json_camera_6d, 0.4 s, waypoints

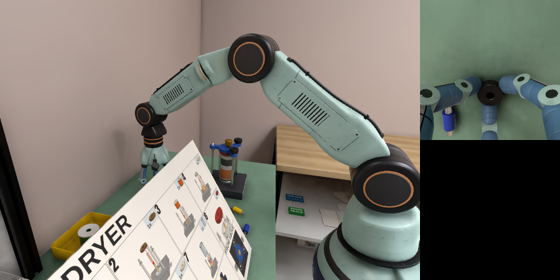R -181 155 816, -2 94 34, -96 -11 25, 23, tips 0 -19 147, 17 10 146, -17 10 147. Base. Camera 448, 3 -94 -35
{"arm": {"position": [-0.181, 0.155, 0.816], "rotation": [-0.277, 0.324, -0.905, -0.961, -0.112, 0.253], "gripper": 0.023, "thumb": [0.000, -0.019, 0.147], "index": [0.017, 0.010, 0.146], "middle": [-0.017, 0.010, 0.147]}, "base": [0.000, 0.000, 0.000]}

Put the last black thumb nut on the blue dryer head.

{"arm": {"position": [-0.180, 0.142, 0.811], "rotation": [-0.268, 0.325, -0.907, -0.963, -0.110, 0.246], "gripper": 0.009, "thumb": [0.000, -0.012, 0.143], "index": [0.008, 0.005, 0.142], "middle": [-0.008, 0.005, 0.143]}, "base": [0.000, 0.000, 0.000]}
